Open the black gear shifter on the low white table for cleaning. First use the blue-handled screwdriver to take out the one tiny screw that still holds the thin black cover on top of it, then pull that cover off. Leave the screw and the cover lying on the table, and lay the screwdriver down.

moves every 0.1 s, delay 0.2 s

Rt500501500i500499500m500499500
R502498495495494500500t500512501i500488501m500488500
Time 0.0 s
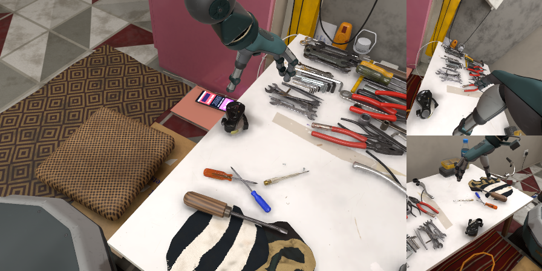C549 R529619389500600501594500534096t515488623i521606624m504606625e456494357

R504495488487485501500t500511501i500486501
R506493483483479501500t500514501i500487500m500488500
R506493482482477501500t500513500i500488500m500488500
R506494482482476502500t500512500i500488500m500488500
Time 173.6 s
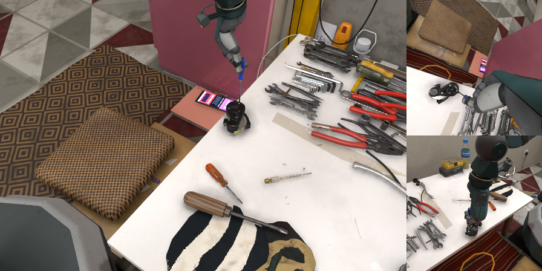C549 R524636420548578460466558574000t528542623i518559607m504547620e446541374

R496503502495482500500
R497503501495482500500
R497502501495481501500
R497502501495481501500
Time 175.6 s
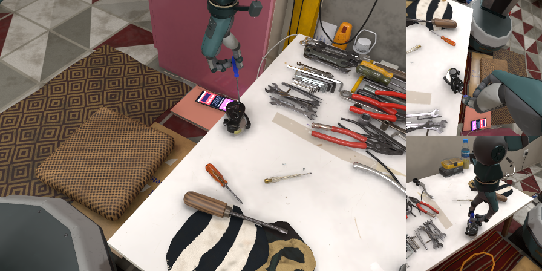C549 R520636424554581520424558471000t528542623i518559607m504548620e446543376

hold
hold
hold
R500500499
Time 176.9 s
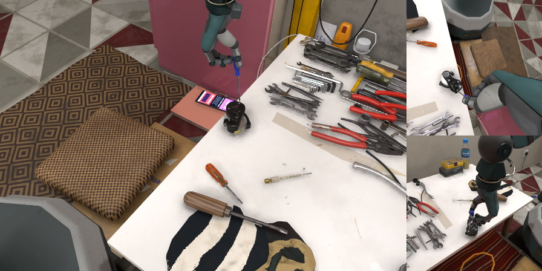C549 R521634423565576495426565516000t528542623i518560607m504548620e445540376

R509497495513556500500
R510498493512556502500
R511499492511556504500
R511499490511557506500
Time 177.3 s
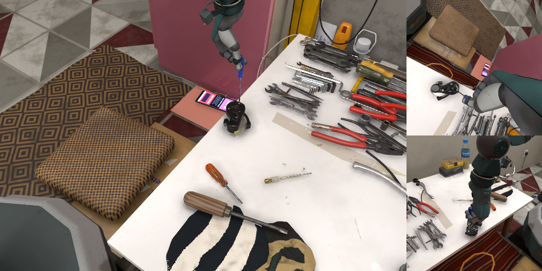C549 R524634420548578460466558574000t528542623i518560607m504548620e445540374

R511500489509558508500
R511500488508558509500
R510502488506558511500
R508502489504558511500
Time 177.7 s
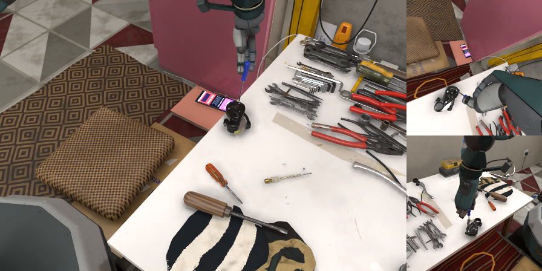C549 R527634415500587451530547583000t528542623i518560607m504548620e450544371

R506502490502557512500
R504502491499557512500
R502502493497557512500
R499501495495556511500
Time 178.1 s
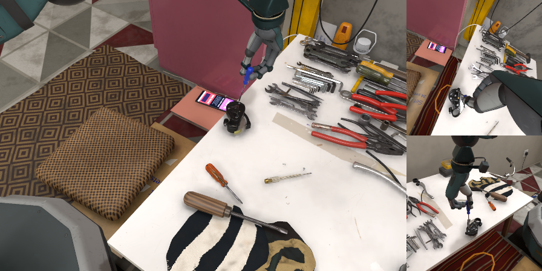C549 R528634411453585477576553538000t528542623i518560607m504548620e455553369

R497500497494555509500
R495499500492554507500
R493499502491553506500
R492498505490552504500
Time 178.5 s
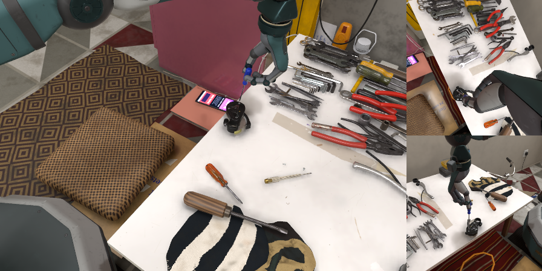C549 R527634411438576518571564470000t528542623i518560607m504548620e459561367

R492498509489551502500
R492498510489547501500
R495500507492530501500
R498501503
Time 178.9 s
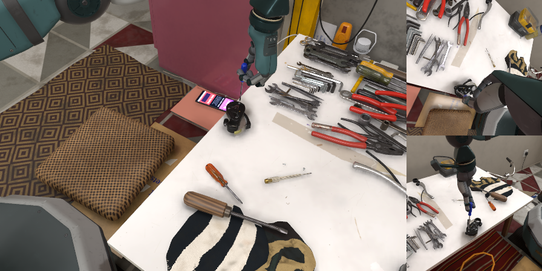C549 R524634415460579547525559423000t528542623i518560607m504548620e458560369

R500503500
R500503499
hold
hold
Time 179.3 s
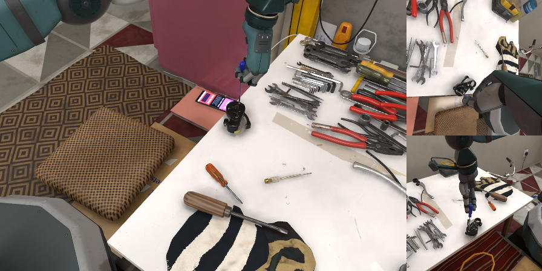C549 R524635416468581549511555417000t528542623i518560607m504548620e457561370

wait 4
R500500501
hold
hold
hold
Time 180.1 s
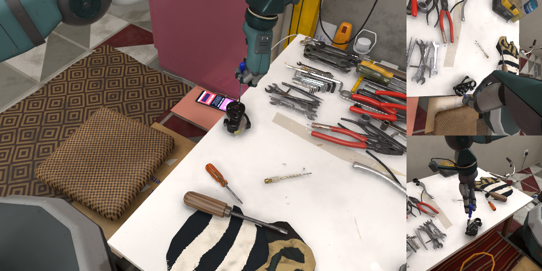C549 R524635416468581549511555417000t528542623i518560607m504548620e457562370

R500501500
hold
R500502500
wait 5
R500501500
hold
hold
R500500500
hold
R500501500
hold
hold
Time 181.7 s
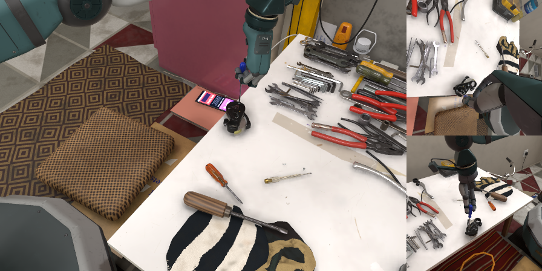C549 R524635416468581549511555417000t528542623i518560607m504548620e457562370

R500502500
hold
hold
R500501500
hold
hold
R500500500
R500499500
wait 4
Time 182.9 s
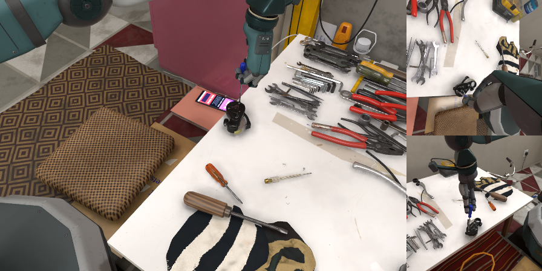C549 R524635416468581549511555417000t528542623i518560607m504548620e457562370

hold
hold
R499500500
hold
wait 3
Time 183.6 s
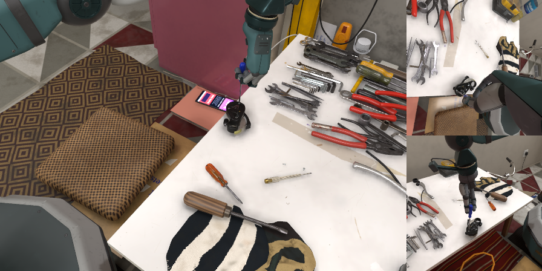C549 R524635416468581549511555417000t528542623i518560607m504548620e457562370

hold
hold
hold
hold
hold
R500501500
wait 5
R500501500
R500502500
hold
hold
hold
R501502499502493500500
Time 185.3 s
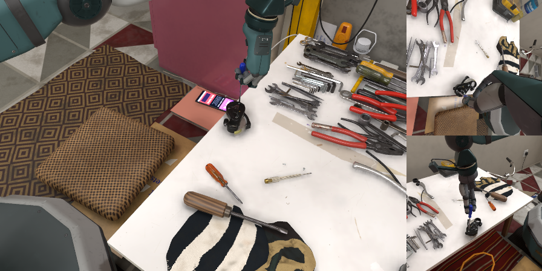C549 R524635416468581549511555417000t528542623i518560607m504548620e457562370

R502502497504487500500
R502502496504483500500
R502502496504483500500
R503502497504482500500
R503502497504482500500
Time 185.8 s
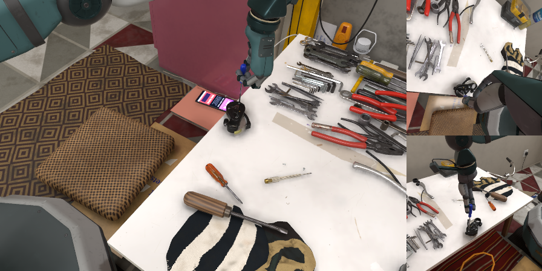C549 R524636415460579547524558422000t528542623i518560607m504548620e458561369

R502502497504482499500
R502502497504482499500
R503502497504482499500
R503502498504482499500
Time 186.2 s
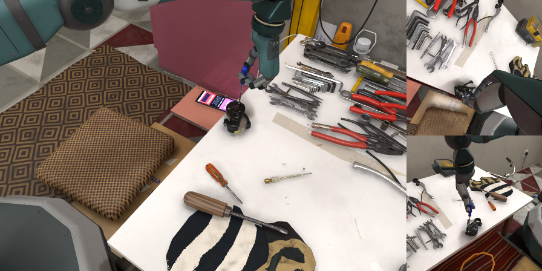C549 R525636413450577540542562434000t528542623i518560607m504548620e458562368

R502502499504482498500
R502502499504482498500
R502502499503482498500
R502502500503482498500
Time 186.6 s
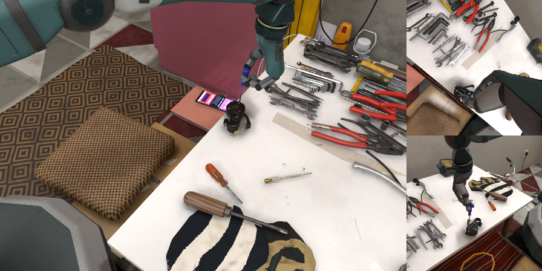C549 R526636412442576530559564451000t528542623i518560607m504548620e459562367

R502501500503481498500
R502501500503482498500
R501501501502489498500
R500501501
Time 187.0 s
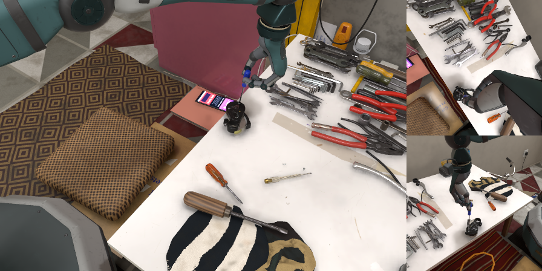C549 R527636411438576517571564472000t528542623i518560607m504548620e459562367

R500501501500499500500
hold
hold
R499501500
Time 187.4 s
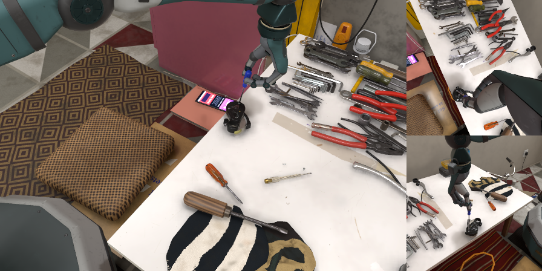C549 R527636411438577512575563480000t528542623i518560607m504548620e459562367

hold
hold
hold
R500502501
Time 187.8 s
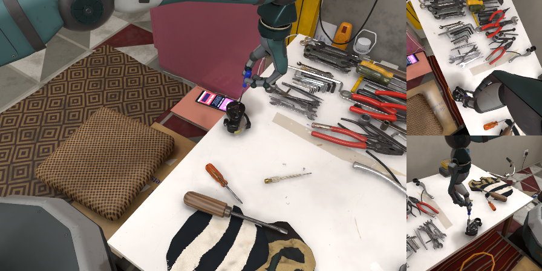C549 R527636410437577512575564480000t528542623i518560607m504548620e459562367

hold
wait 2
R500502501501493499500
R500502501502486498500
R501501502502483498500
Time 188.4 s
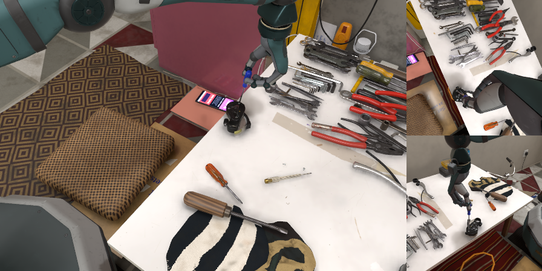C549 R527636411438577512575563480000t528542623i518560607m504548620e459562367

R501501502502482497500
R500502502502482497500
R499501502502482496500
R499501502502482496500
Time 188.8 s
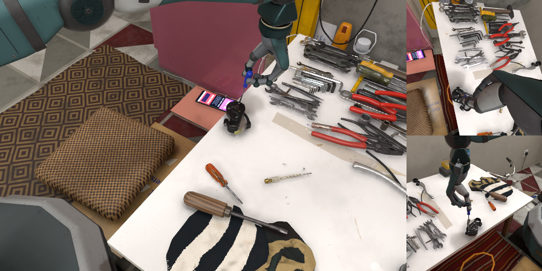C549 R528636410439579500579561499000t528542623i518560607m504548620e459561368

R499501502501482496500
R499501503501482496500
R499501503501482496500
R499501503501482496500
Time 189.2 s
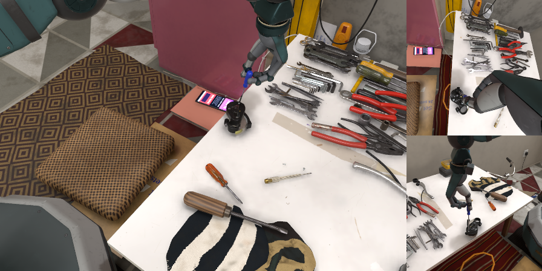C549 R528636411445583487580556522000t528542623i518560607m504548620e457557368

R499501503500481496500
R498501503500481496500
R498501503500482496500
R498501503500482496500
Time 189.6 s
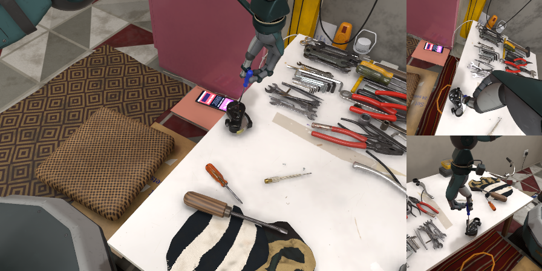C549 R528636411455586474574552543000t528542623i518560607m504548620e456554369

R497501504499481496500
R497500504499481496500
R497501504499483496500
R498501502499489498500
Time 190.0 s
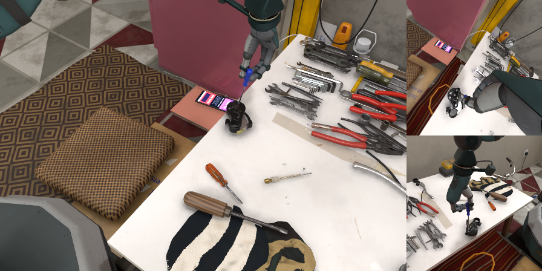C549 R528636412469588463563548561000t528542623i518560607m504548620e454551369

hold
R500502500500499500500
hold
hold
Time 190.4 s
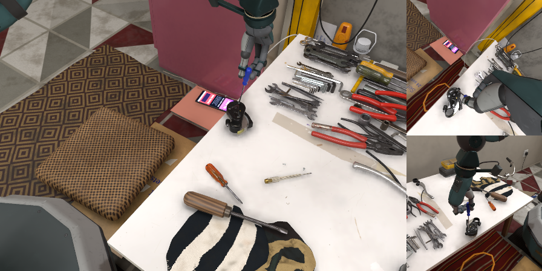C549 R527636413479588458554546570000t528542623i518560607m504548620e453549370

R500501501
R499502502
hold
hold
hold
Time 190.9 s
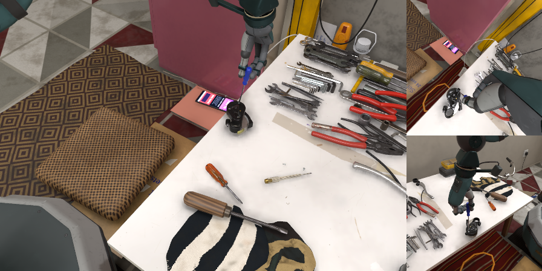C549 R527636413479588458554546571000t528542623i518560607m504548620e453549370

R498501502499492498500
R497501503499484497500
R496501504498480496500
R496501504498479496500
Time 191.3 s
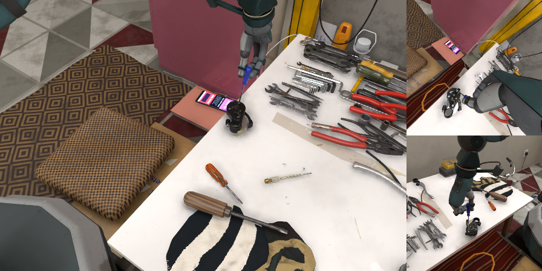C549 R527636414484588456549546574000t528542623i518560607m504548620e453548370

R496501505498479496500
R496502505497480496500
R496502504497480497500
R496502504497479497500
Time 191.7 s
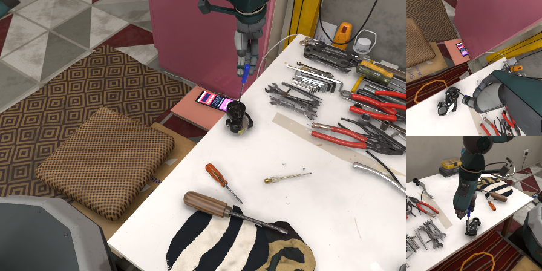C549 R526636415503587451528546584000t528542623i518560607m504548620e450545371

R496502504497479497500
R495502504496480497500
R495502504496480498500
R496502504496480498500
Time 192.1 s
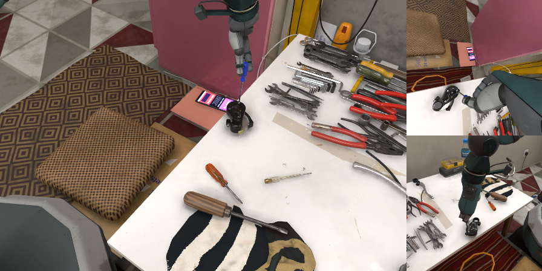C549 R526635417521585451505549587000t528542623i518560607m504548620e449543372

R496502504496480498500
R495502503496480498500
R495503503496480498500
R496503503496480499500
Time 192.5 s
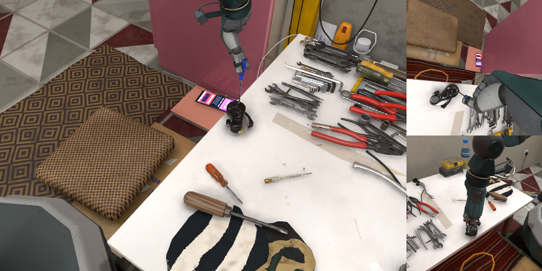C549 R524635419538581455482554582000t528542623i518560607m504548620e447542374

R496503503495480499500
R496503502495480499500
R496503502495480500500
R496503502495480500500
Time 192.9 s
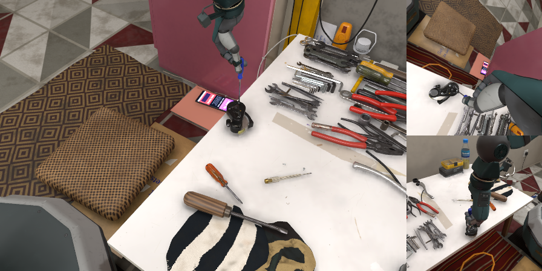C549 R523636421552577463461560570000t528542623i518560607m504548620e446540374

R496503501495480500500
R497503501495481500500
R498503501495481501500
R497502501495481501500
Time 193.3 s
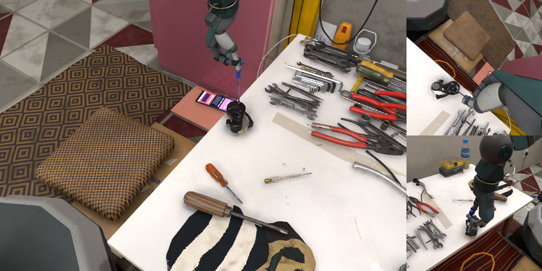C549 R522636422561575474443564552000t528542623i518559607m504547620e445540375

R497502500495481501500
R498502500495481502500
R499502500495481502500
R499503500496481502500
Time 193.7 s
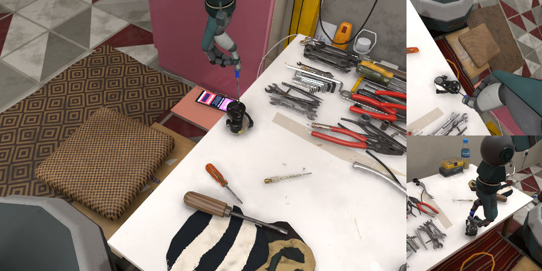C549 R521636423565575486432566533000t528542623i518559607m504548620e444540376

R498502500496481502500
R499502500496481503500
R499502499496481503500
R500502499496481504500
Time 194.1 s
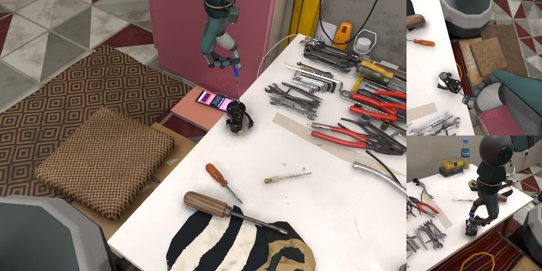C549 R520636424565576501424564506000t528542623i518559607m504548620e445541376

R500502499496481504500
R501502498497482504500
R501501497497482504500
R501501498498483504500
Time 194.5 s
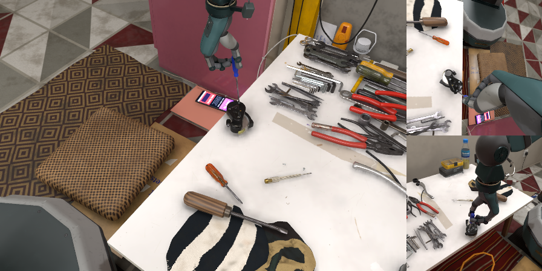C549 R520636424559580514422560482000t528542623i518560607m504548620e445542376

R501502499499489503500
hold
hold
hold
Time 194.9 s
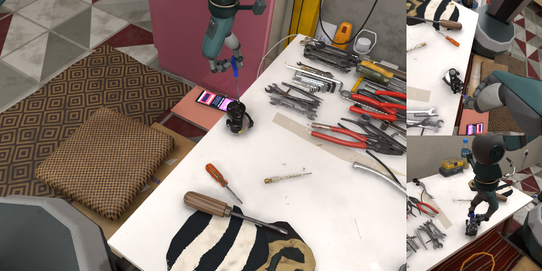C549 R520636424552583523425556465000t528542623i518559607m504548620e447544376

hold
R501500499
R501498499
R501496500
R500495500500503499500
R499496501502519496500
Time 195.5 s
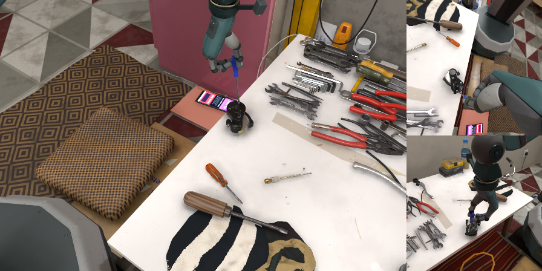C549 R520636423551583523425556465000t528542623i518560607m504548620e447544376

R499498502505536493500
R500500502508546492500
R502499501509548493500
R504499500510548495500
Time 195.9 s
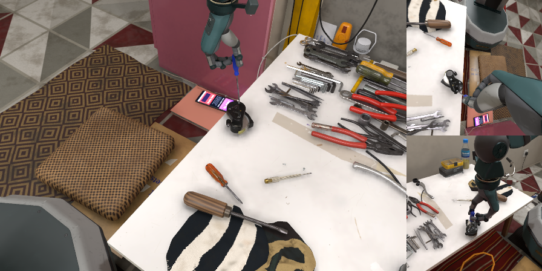C549 R520635423560579510422561487000t528542623i518560607m504548620e445542376

R506498498511549497500
R507498496511550499500
R508498495511550501500
R509499494511550502500
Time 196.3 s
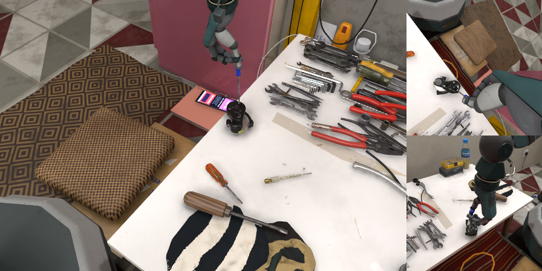C549 R522634422562575476440564548000t528542623i518560607m504548620e444539375

R510498492511551504500
R510499491510551506500
R510500490508551507500
R509501490507552508500
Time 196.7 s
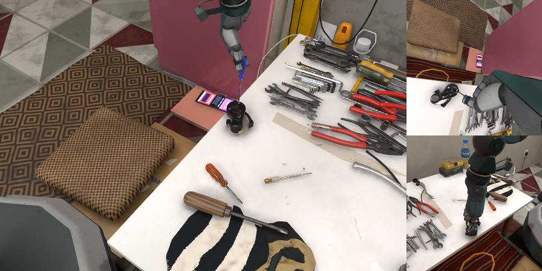C549 R525634418532582453489553584000t528542623i518560607m504548620e447541373

R508501490506549508500
R505502494503531505500
R502502497
R500503500
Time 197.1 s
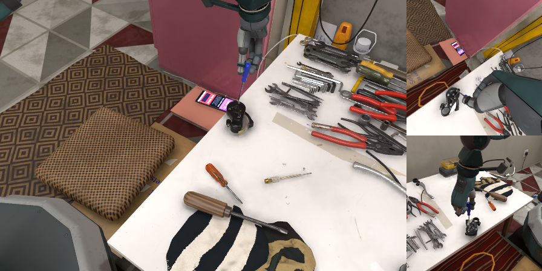C549 R527634414491588453540546579000t528542623i518560607m504548621e452546370

R500502500500500500500
R500502500
hold
hold
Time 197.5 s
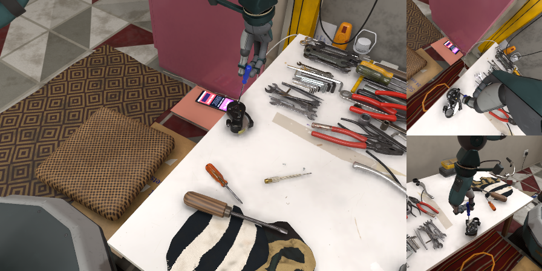C549 R527635414480588458552546572000t528542623i518560607m504548621e453548370

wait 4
R501500500
hold
hold
hold
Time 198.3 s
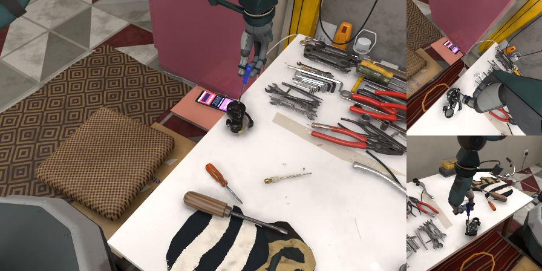C549 R527635414480588458553546572000t528542623i518560607m504548621e453548370

hold
R500501500
hold
R500502500
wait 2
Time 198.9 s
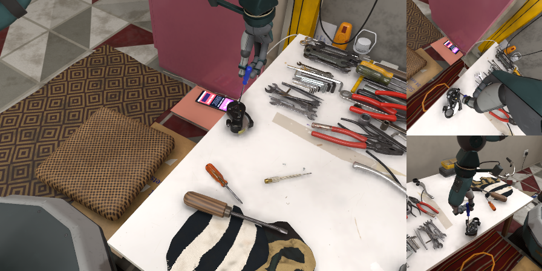C549 R527636414480588458553546572000t528542623i518560607m504548620e453549370

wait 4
R499501500
R499502500
hold
hold
R500502500
hold
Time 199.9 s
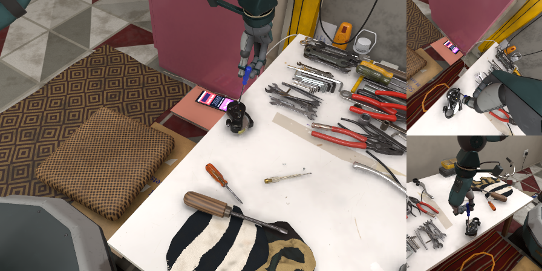C549 R527636414480588458553546572000t528542623i518560607m504548620e453548370

hold
R499502502499492498500
R497502503498483497500
R496501504498479496500
R496501504498479496500
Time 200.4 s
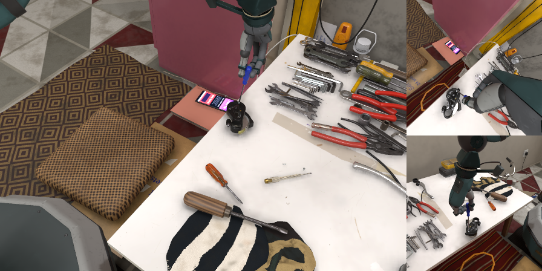C549 R527636414485589456548545575000t528542623i518560607m504548620e452548370

R496502504497479496500
R496502504497478496500
R495502505497478497500
R495502505496479497500
